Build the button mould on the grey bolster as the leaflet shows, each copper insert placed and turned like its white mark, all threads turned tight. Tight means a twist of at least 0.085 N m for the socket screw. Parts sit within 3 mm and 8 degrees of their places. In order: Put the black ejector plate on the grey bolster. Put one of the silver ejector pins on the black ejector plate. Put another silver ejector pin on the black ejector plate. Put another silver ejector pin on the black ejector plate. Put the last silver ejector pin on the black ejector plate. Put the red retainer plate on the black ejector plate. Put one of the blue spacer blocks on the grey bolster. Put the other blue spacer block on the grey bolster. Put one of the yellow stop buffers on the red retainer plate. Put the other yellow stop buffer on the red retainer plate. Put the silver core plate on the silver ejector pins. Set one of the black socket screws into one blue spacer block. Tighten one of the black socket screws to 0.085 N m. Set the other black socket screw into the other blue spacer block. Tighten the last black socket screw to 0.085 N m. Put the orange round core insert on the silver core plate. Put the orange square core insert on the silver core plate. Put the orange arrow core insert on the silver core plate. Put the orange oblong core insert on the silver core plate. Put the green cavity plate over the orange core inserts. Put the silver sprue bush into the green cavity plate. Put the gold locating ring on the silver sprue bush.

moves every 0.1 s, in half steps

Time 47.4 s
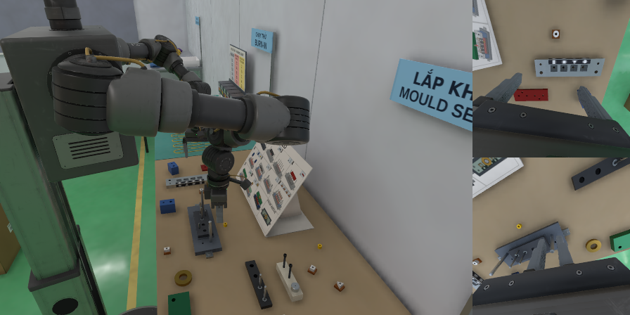C528 R485651429500600500504500400022e526553392 L455648535501600500400501498110e417539564

R576500390498524499500
R577500389500524500500e528478358
R575500392500522500500
R572502395500522500500
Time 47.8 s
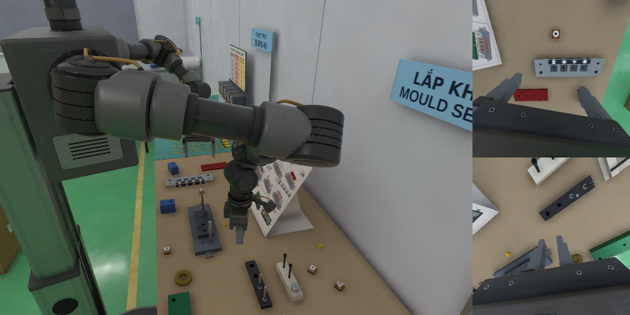C528 R502651406500600500487500401022e532549363 L455648535501600500400501498110e417539565

R567510406500520500500
R551526427500516500500
R535540451500512500500
R520542474
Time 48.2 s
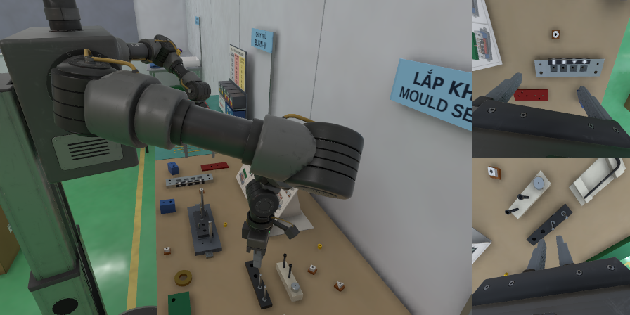C528 R513656390500600500475500403022e530550343 L455648535501600500400501498110e417539565

R507532490
R501516498
R500504500
hold
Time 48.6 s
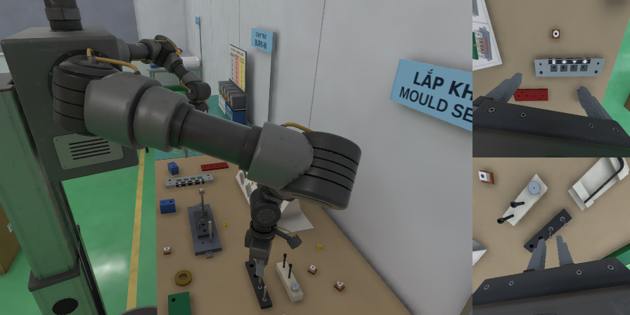C528 R514660389500600500474500403022e529553342 L455648535501600500400501498110e417539565

hold
R499510502
R499522502e499510511
R500534500
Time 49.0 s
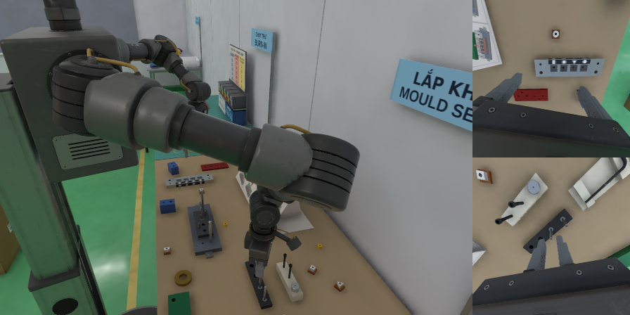C528 R514662389500600500474500403022e529554343 L455648535501600500400501498110e417539565

R500538500
R500532500
R500522500
hold
